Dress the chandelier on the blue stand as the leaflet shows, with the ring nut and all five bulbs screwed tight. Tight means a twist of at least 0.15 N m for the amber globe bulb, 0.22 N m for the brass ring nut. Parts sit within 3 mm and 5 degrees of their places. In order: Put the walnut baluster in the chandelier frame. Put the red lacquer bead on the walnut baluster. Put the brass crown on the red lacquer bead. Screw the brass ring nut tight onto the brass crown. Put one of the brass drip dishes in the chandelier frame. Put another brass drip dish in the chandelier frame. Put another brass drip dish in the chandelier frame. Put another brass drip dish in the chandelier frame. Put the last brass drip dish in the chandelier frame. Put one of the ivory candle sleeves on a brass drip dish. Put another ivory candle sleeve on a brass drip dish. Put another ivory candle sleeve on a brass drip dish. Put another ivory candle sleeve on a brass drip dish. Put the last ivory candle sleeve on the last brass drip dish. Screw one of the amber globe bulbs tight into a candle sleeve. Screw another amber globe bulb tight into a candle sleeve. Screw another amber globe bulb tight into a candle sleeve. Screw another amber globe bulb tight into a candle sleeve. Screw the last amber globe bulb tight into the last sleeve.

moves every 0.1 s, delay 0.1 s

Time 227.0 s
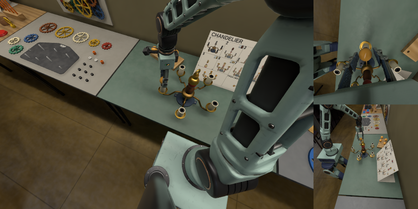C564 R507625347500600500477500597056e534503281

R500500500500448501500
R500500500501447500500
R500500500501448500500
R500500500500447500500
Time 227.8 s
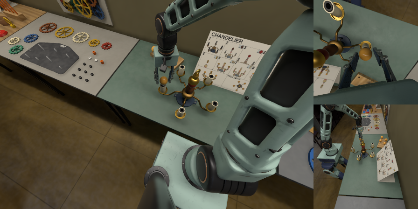C564 R507625347500600500403500478056e541504283

hold
R500500500500500500500
hold
hold
R500500500500500500483
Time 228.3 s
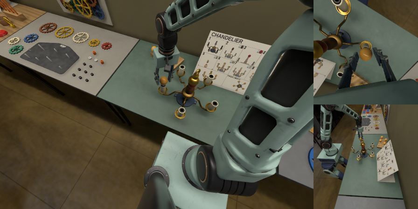C564 R507625347500600500405500468056e541504283

hold
hold
hold
hold
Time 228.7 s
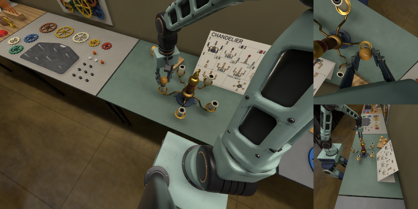C564 R507625347500600500405500467043e541504283

hold
R500500500500504500494
R500501500500523500500
R500501500500542500500
R500501500500551500500
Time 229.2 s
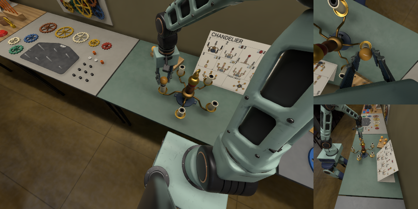C564 R507625347500600500402500482043e541504283

R500501500500553500500
R500501500500553500500
R500501500499553500500
R499501500499553500500
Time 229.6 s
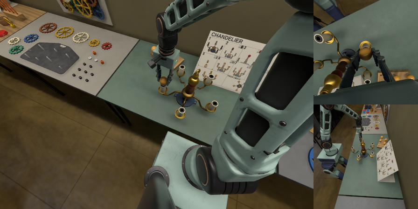C564 R507625347500600501417499556043e537504282

R499501500500552499500
R499501500500553499500
R499501500499553500500
R499501501499553500500
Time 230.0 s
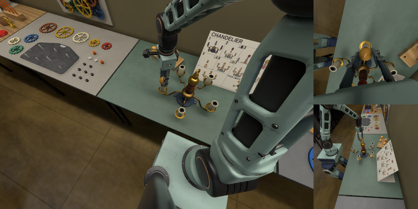C564 R507625347500600501482499598043e534503281

R499501501499553500500
R499501501499553500500e489501498
R499501501500553500500
R499501501500553500500
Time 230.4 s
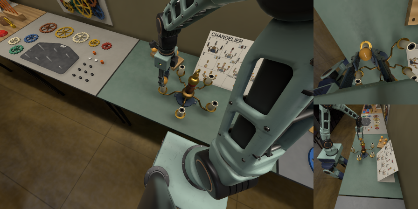C564 R507625347500600501558499581043e531503280

R499501502500553500500
R500501502500552500500
R500501502500553500500
R500501502500554500500
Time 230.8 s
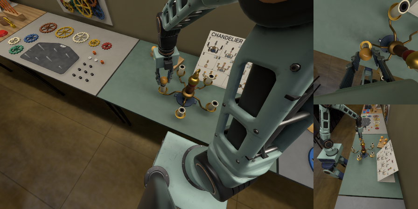C564 R507625347500600500597500525043e527503279

R500501502500553500500
R500501502500553500500
R501501502500553500500
R501501501500553500500
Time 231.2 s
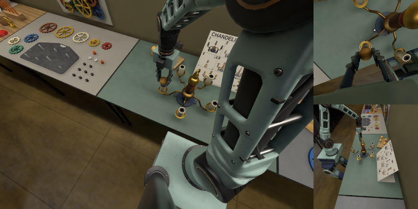C564 R507625347500600500580500440043e524504278

R501501501500553499500e488501497
R501501501500553499500
R501501501500553499500
R501501501500553499500
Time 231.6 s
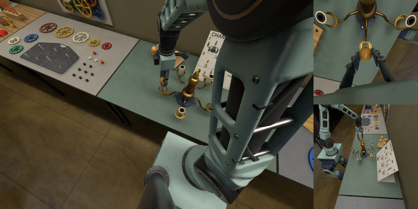C564 R507625347500600500512500401043e520504277

R501501501500553499500
R501501500500552500500
R501501500500553500500
R501501500499553500500
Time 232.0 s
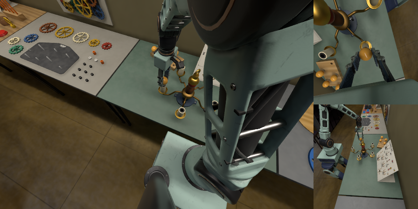C564 R507625347500600500446500416043e516505275

R501501500499550500500
R501501500499531500500e488504498
hold
hold
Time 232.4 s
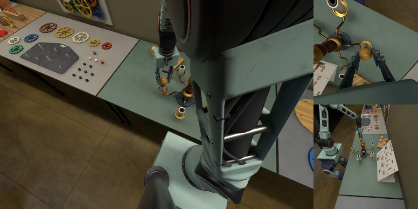C564 R507625347500600500403500477043e511506274

hold
R500501500500500500513
hold
hold
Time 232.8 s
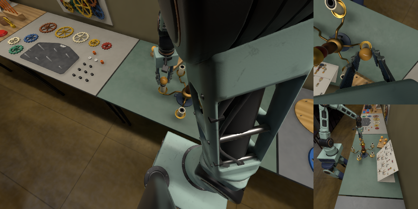C564 R507625347500600500402500479045e511506274

hold
hold
hold
R500500500500488500500
R500500500500466500500
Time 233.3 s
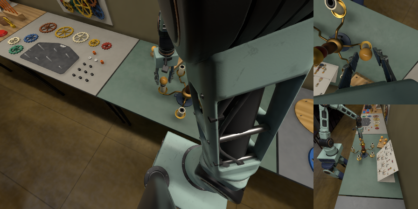C564 R507626347500600500402500478056e511506274

R500499500500452500500
R500499500500448500500
R500500500500447500500
R500500500500447501500
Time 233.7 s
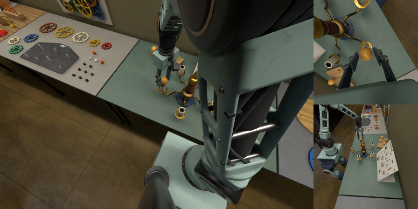C564 R507625347500600500433500425056e515505275

R500500500500447501500
R501500500500448500500
R500500500500447500500
R500500500500447500500
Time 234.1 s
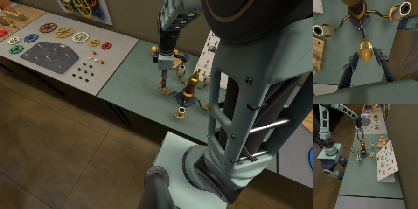C564 R507625347500600500507500400056e520504277

R500500500500448501500
R500500500500448501500
R500500500500447500500
R500500500500448500500
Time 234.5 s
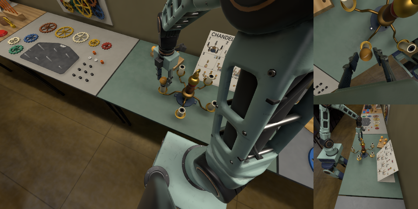C564 R507625347500600500577500436056e524504278

R500500500500447500500
R500500500500447500500
R500500500500447500500e504499502
R500500500500448501500
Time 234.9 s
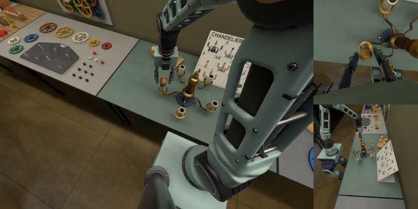C564 R507625347500600500599500511056e528503279

R500501500500447501500
R500500500500448500500
R500500500500447500500
R500500500500447500500
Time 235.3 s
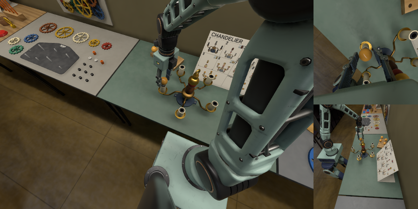C564 R507626347500600500562500578056e531504280

R500500500500448500500
R500500500500447500500
R500500500500448500500
R500500500500448501500
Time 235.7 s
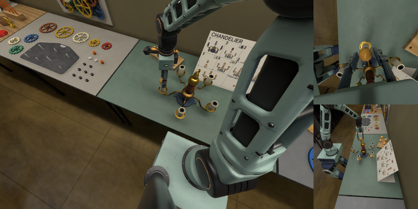C564 R507626347500600500487500599056e534504282

R500500500500447501500
R501500500500447500500e505501501
R500500500500447500500
R499500500500447500500
